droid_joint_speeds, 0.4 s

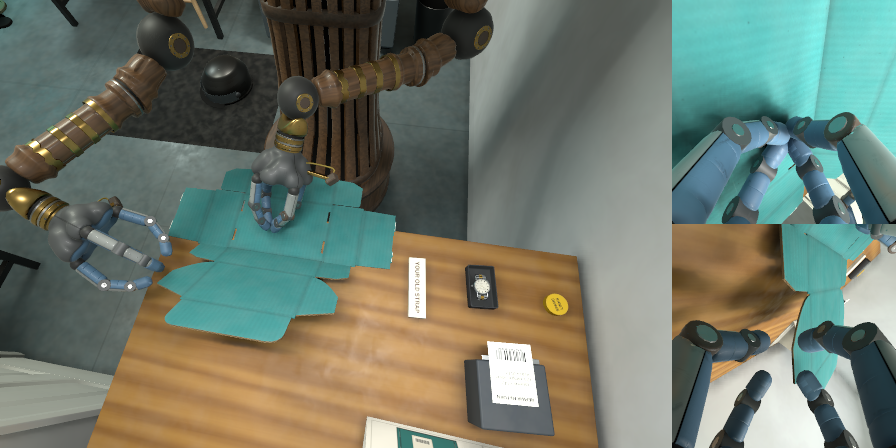R joints -4 29 32 70 49 -102 -90, 770 -174 909, 23 86 -45, 13 43 89, 46, tips 0 -33 178, 33 0 178, 0 33 179, -33 0 179. L joints 72 24 -121 112 -8 -64 -80, 610 9 819, 67 -18 -72, 60 70 39, 7, tips 0 16 179, 7 2 175, -4 -11 177, -15 1 180. Torso joints 442. Base. Camera 881 234 1531, -38 -10 -92, -17 98 -4

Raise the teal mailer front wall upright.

[-0.21, -0.09, -0.04, 0.13, 0.06, 0.16, 0.11, 0.76, 0.000, 0.000, 0.000, 0.000, 0.000, 0.000, 0.000, 0.000, 0.000, 0.000, 0.000, 0.000, 0.00, 0.00, 0.00, 0.00, 0.00, 0.00, 0.00, 0.92, 0.000, 0.000, 0.000, 0.016, -0.006, 0.005, 0.009, -0.008, 0.003, 0.000, 0.000, 0.000, 0.000, 0.001, 0.000, 0.000]
